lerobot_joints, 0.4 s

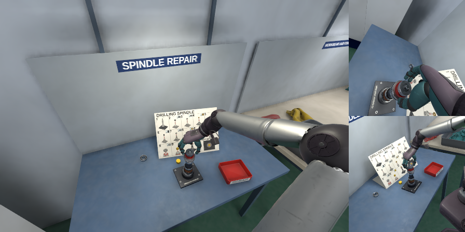R joints 37 35 53 95 11 56 -86, 499 120 209, -1 -1 -100, 2 100 -1, 52, tips 15 13 124, 23 80 126, 6 80 126, -10 41 64, -22 40 58. Torso joints 663. Base. Camera 30 160 765, 81 7 -58, 8 -100 0
{"j1.pos": 36.8, "j2.pos": 35.1, "j3.pos": 52.6, "j4.pos": 95.1, "j5.pos": 10.6, "j6.pos": 55.7, "j7.pos": -85.7, "grip.pos": 54, "thumb_x.pos": 15.1, "thumb_y.pos": 13.2, "thumb_z.pos": 124.5, "index_x.pos": 23.4, "index_y.pos": 79.9, "index_z.pos": 125.6, "middle_x.pos": 6.3, "middle_y.pos": 80.1, "middle_z.pos": 125.6, "ring_x.pos": -10.1, "ring_y.pos": 40.9, "ring_z.pos": 63.9, "little_x.pos": -21.9, "little_y.pos": 39.7, "little_z.pos": 57.8, "t1.pos": 663.1, "forward.pos": 0.0, "left.pos": 0.0, "turn_left.pos": 0.0}

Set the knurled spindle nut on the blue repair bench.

{"j1.pos": 28.9, "j2.pos": 15.8, "j3.pos": 40.1, "j4.pos": 113.0, "j5.pos": 18.6, "j6.pos": 23.6, "j7.pos": -45.3, "grip.pos": 54, "thumb_x.pos": 15.2, "thumb_y.pos": 13.3, "thumb_z.pos": 124.5, "index_x.pos": 23.6, "index_y.pos": 80.4, "index_z.pos": 125.5, "middle_x.pos": 6.3, "middle_y.pos": 80.0, "middle_z.pos": 125.6, "ring_x.pos": -10.1, "ring_y.pos": 39.9, "ring_z.pos": 66.0, "little_x.pos": -20.9, "little_y.pos": 39.7, "little_z.pos": 58.8, "t1.pos": 663.1, "forward.pos": -0.1, "left.pos": 0.0, "turn_left.pos": 0.0}
